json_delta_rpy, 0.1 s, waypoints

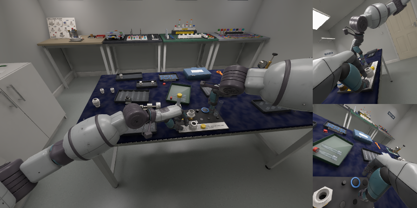R 749 -318 62, 0 0 -100, 90 -43 0, 52, tips 21 22 153, 33 94 154, 9 94 155. L 639 -141 36, 5 -58 -81, -41 73 -54, 0, tips 21 -43 152, 24 -73 155, 9 -54 93. Base. Head -1 40. Camera 255 -2 500, 76 -2 -65, -2 -100 0

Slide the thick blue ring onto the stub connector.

{"right": {"position": {"x": 7.4, "y": 13.0, "z": -8.1}, "rotation": {"roll": 0.0, "pitch": 0.1, "yaw": 0.0}, "thumb": {"thumb_x": -0.4, "thumb_y": 0.4, "thumb_z": 0.0}, "index": {"index_x": 0.4, "index_y": -0.5, "index_z": 0.0}}, "left": {"position": {"x": 0.8, "y": 0.3, "z": -9.6}, "rotation": {"roll": 0.9, "pitch": 0.3, "yaw": 0.3}, "grip": 0.17, "thumb": {"thumb_x": -4.9, "thumb_y": 20.0, "thumb_z": 3.8}, "index": {"index_x": -0.4, "index_y": -0.2, "index_z": 0.0}, "middle": {"middle_x": 0.0, "middle_y": 0.0, "middle_z": 0.1}}, "base": {"forward": -0.1, "left": 0.0, "turn_left": 0.0}, "head": {"pan": -0.1, "tilt": 0.1}}
